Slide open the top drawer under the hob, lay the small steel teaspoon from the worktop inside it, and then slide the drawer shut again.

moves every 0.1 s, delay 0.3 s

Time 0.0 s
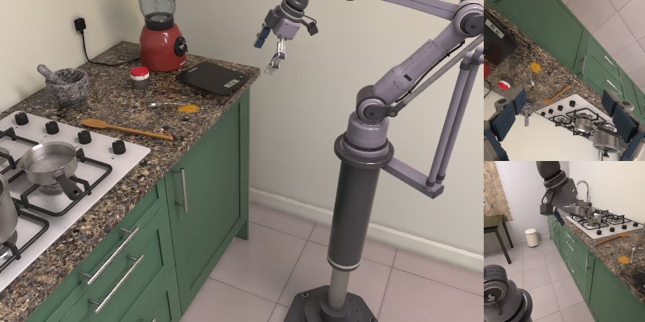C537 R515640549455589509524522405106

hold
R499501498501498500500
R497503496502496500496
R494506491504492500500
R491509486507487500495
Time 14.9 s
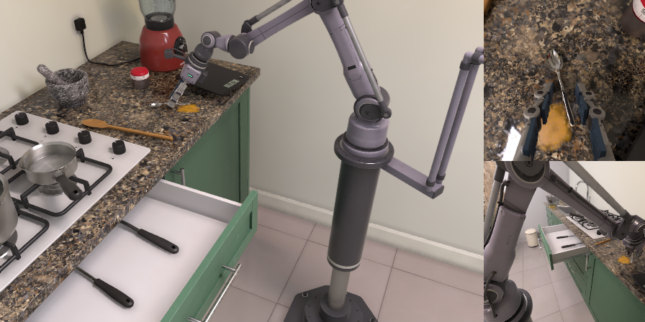C537 R446692588445583502504501600034

R500500500
hold
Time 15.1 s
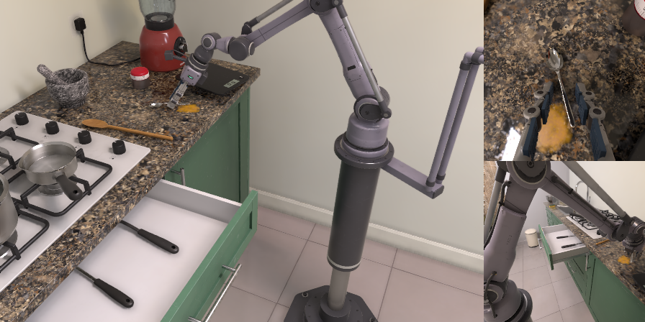C537 R446693588445583502504500600034

hold
hold
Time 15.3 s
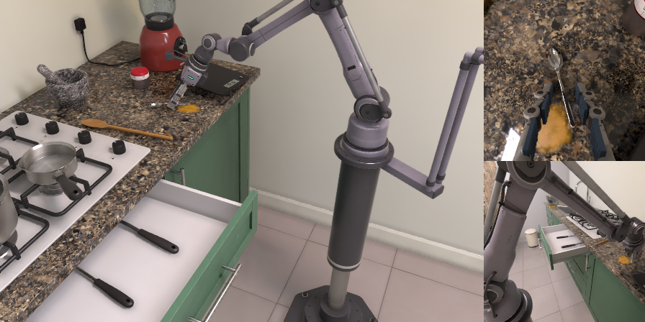C537 R446693588444583502504500600034

hold
hold
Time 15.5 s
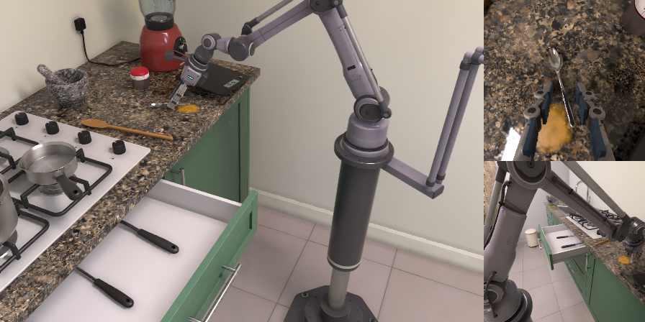C537 R446693588445583502504500600034

R499500500
R499499500500500500466
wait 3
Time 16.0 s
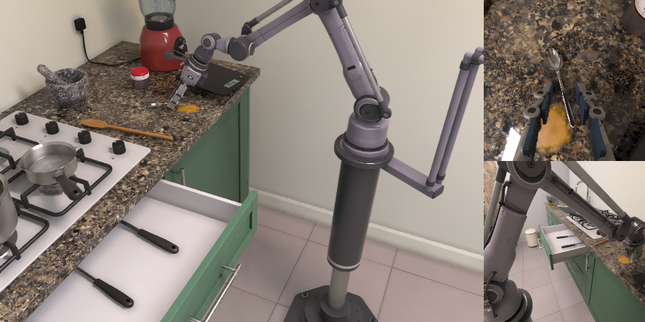C537 R445693588445583502504500600034

hold
hold
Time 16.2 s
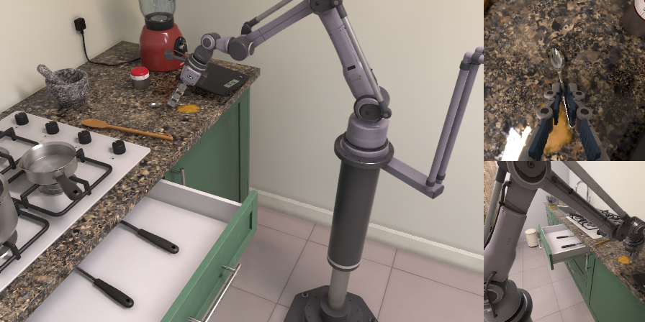C537 R445693588445583502504500600005

R500495500
R500489499
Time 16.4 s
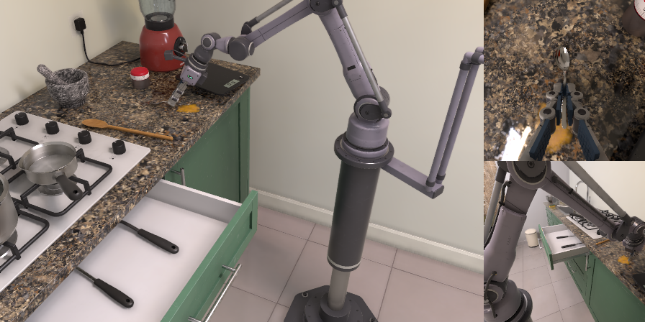C537 R445693588445583502504500600005

R500481496
R500474491
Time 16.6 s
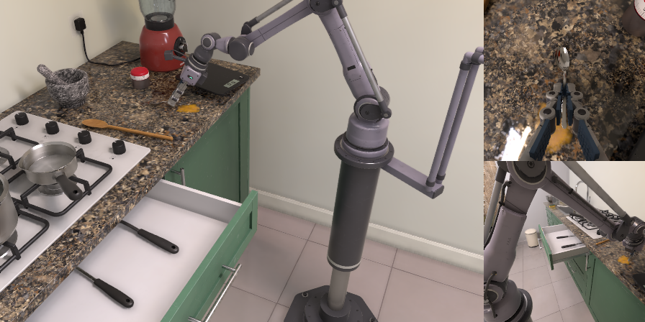C537 R445693588445583502504500600005

R499471485
R498473480
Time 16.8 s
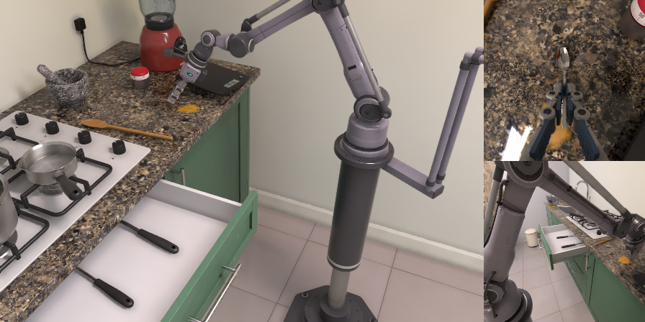C537 R445689588445583502504500600005

R499480482
R499488487
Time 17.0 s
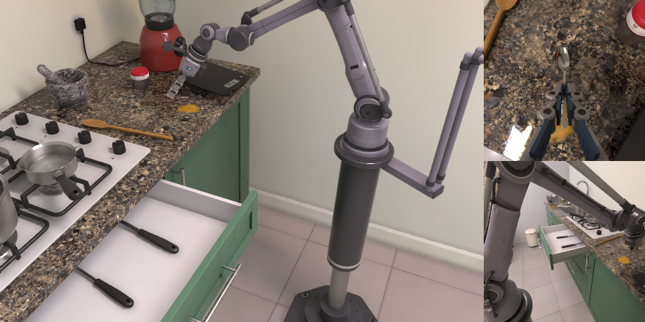C537 R445683585445583502504500600005

R499495493
hold
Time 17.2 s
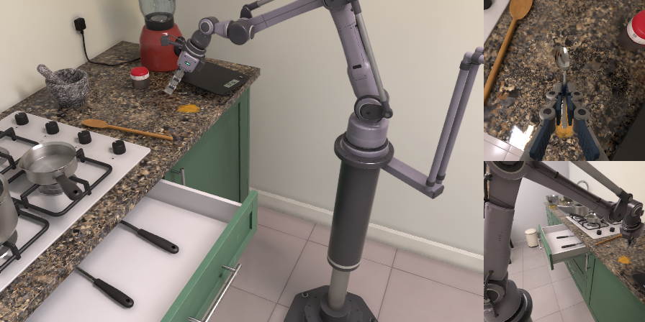C537 R445677581445583502504500600005

R500500500
hold
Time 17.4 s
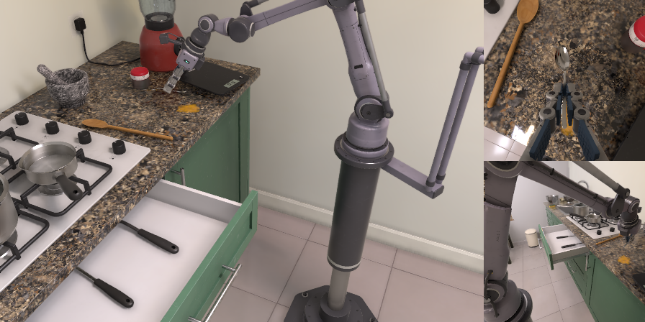C537 R445675578445583502504500600005

R501500499
R501500493
R502501483500499500500
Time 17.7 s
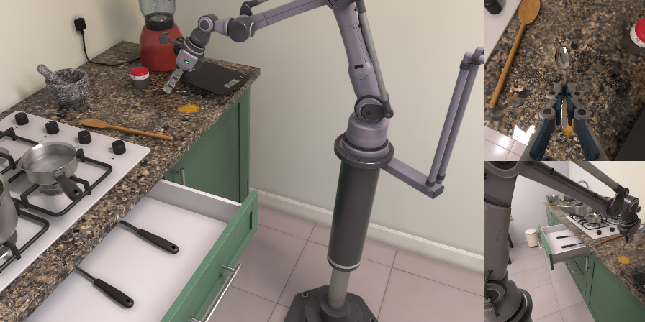C537 R445675578445583502504500600005

R503501470
R505501458500499500500
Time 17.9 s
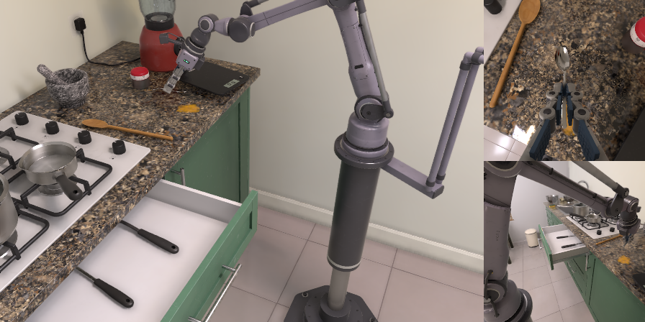C537 R445675577445583502504500600005

R505501451500499500500
R506501449500498500500
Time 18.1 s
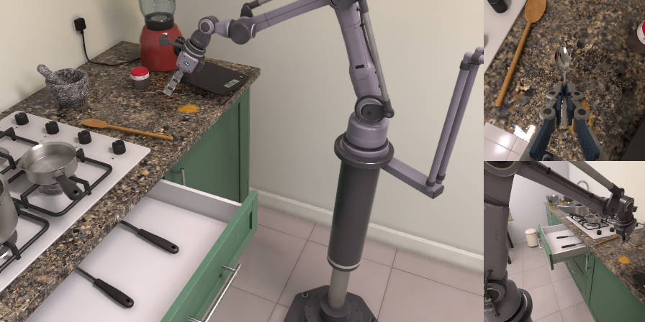C537 R446676573445583502503500600005

R506502449
R506502448500498500500
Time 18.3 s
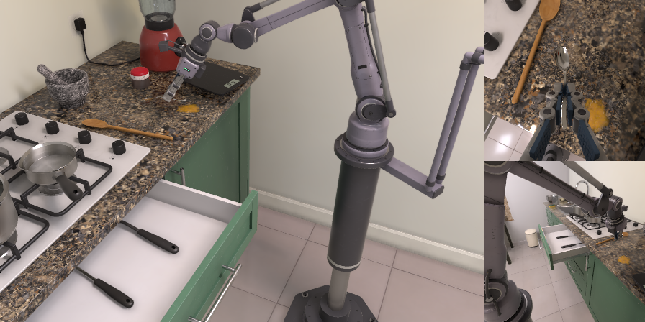C537 R447676562444583501502500600005

R505501448
R505501449499498500500
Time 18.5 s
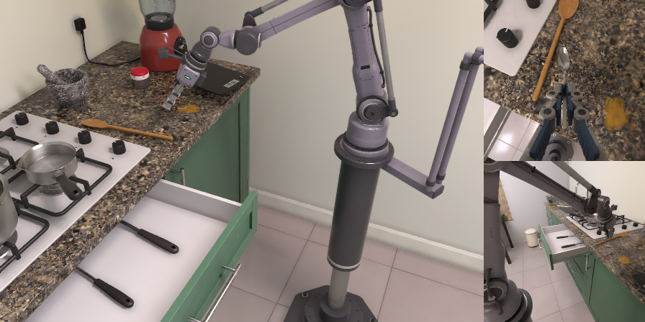C537 R448676551444583501501500600005

R506501448499498500500
R506501449500498500500
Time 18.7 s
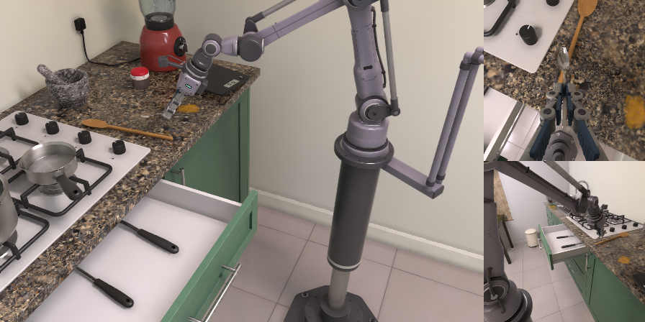C537 R450676539444583500500499600005

R505502449
R505502448500498500500
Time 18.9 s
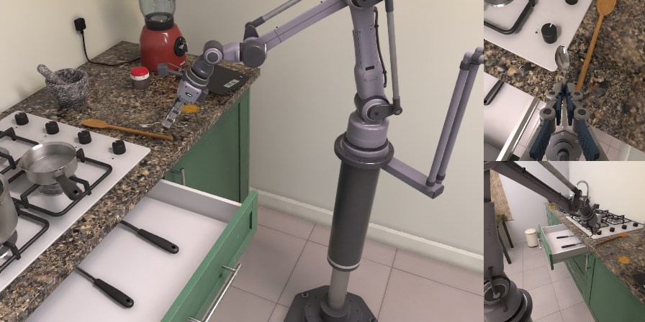C537 R451677528444583499499500600005

R506501448
R506501449499498500500
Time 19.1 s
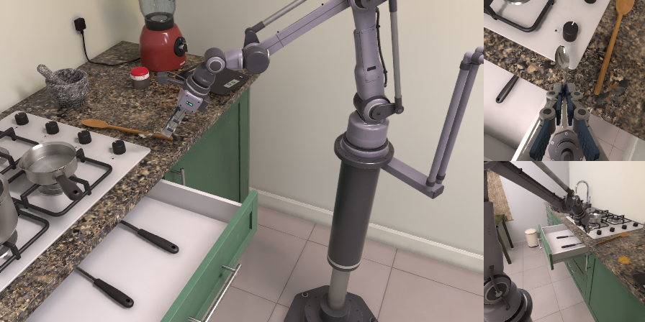C537 R452677516444583499497500600005

R505501448
R505501448500498500500
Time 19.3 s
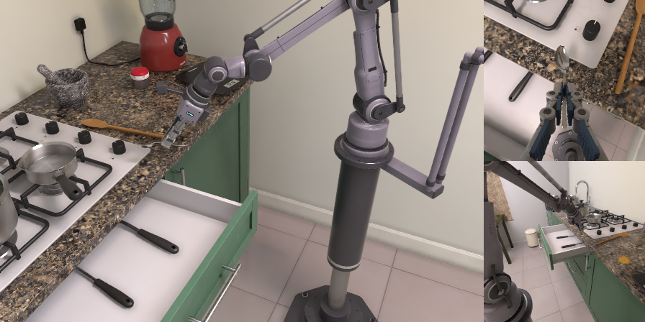C537 R454677505444583498496500600005

R505501448
R505502448500498500500
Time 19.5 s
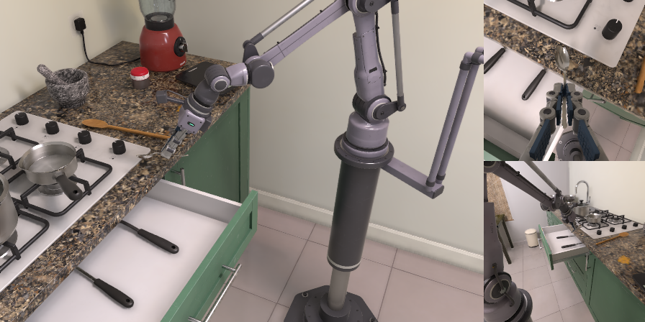C537 R455678493444583497495500600005

R504504449
R503507450499498500500
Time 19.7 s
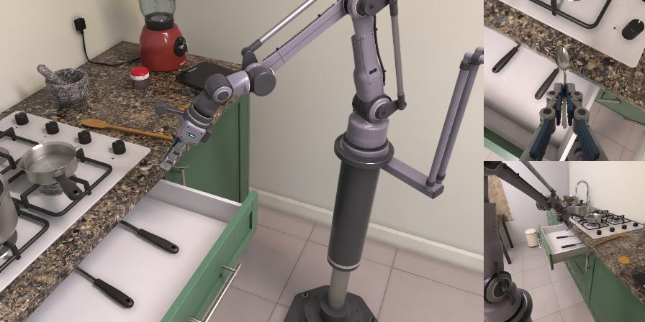C537 R456678481444583497494500600005

R500514452499498500500
R495522458500498500500
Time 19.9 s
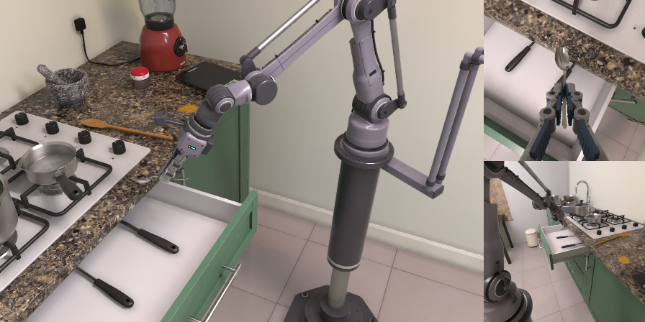C537 R458678470444583496493500600005

R490532469
R485539481
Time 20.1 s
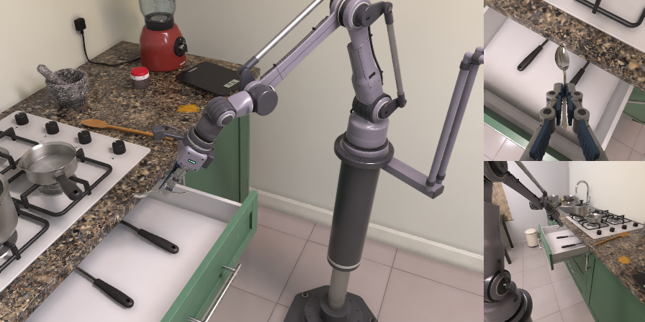C537 R458680459445583495491500600005

R482544492
R480545501
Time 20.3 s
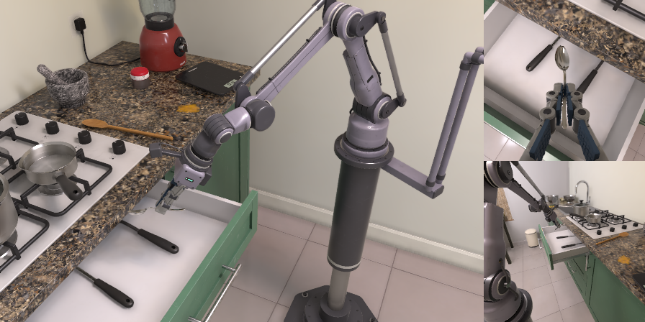C537 R457686450445583495490500600005

R480544507
R481542508
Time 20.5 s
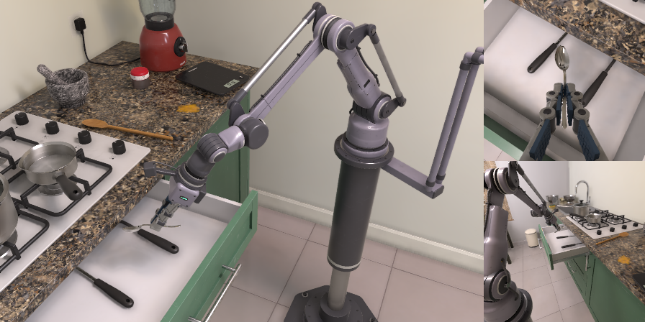C537 R453696446445583495490500599005

R483535508
R486527507
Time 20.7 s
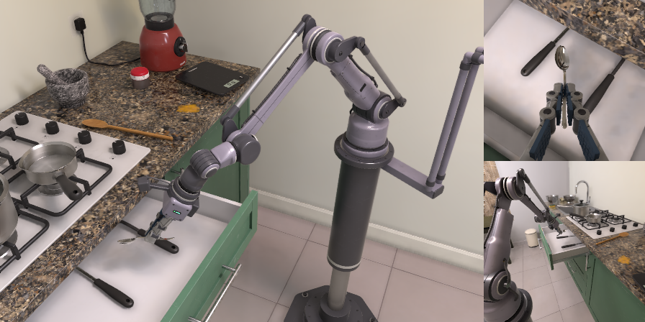C537 R449706447444583494490500599005

R488522506
R490518505
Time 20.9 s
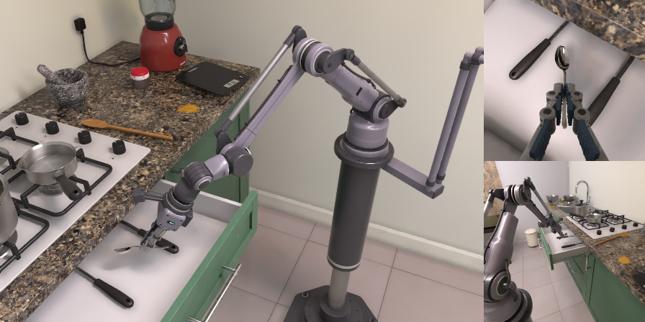C537 R444715449445583494490500599005

R493513503
R495508502
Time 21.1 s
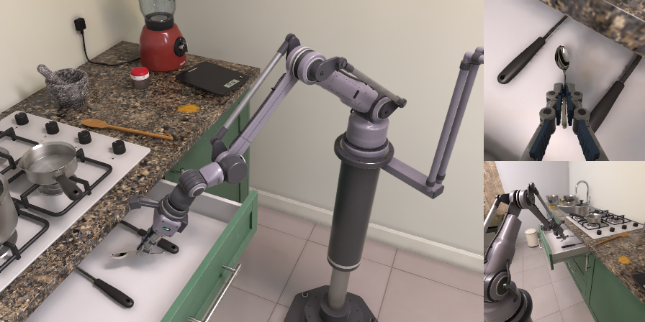C537 R442720451445583494490500599005

hold
hold
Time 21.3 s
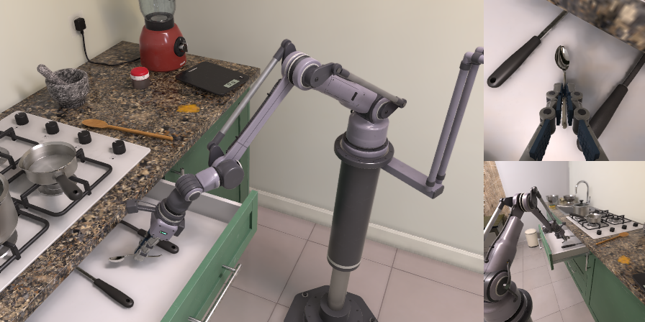C537 R439724452445583494490500599005

R500500500
hold
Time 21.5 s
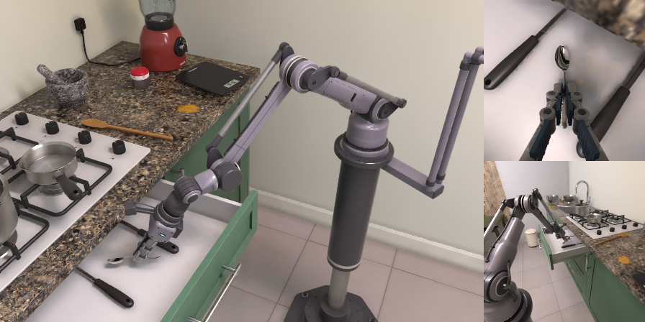C537 R439726452445583494490500599005

hold
R500502500
R500504500
R500506500
R500506500
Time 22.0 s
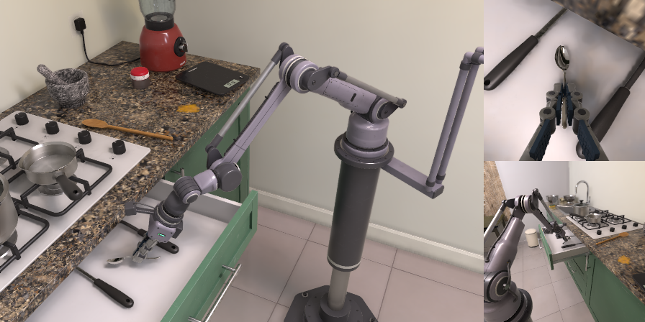C537 R439726452445583494490500599005

R500505500
R500505500
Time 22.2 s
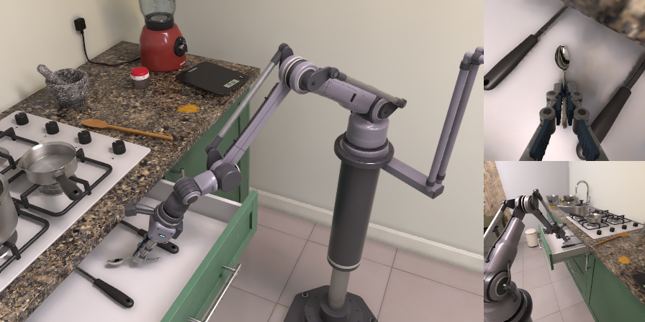C537 R438727452445583494490500599005

R500505500
R500500500
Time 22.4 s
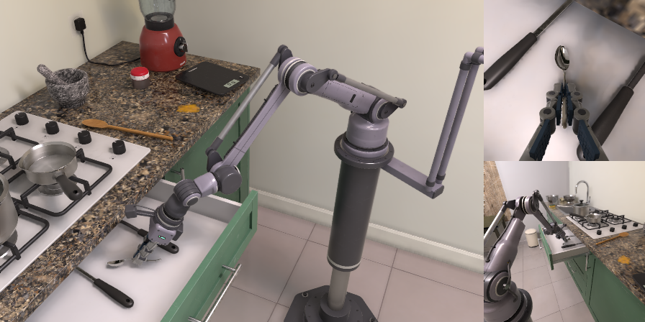C537 R438728452445583494490500599005

hold
hold
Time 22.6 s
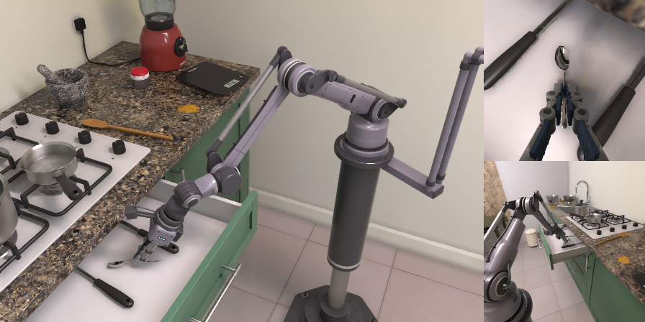C537 R438729452444583494490500599005

hold
hold
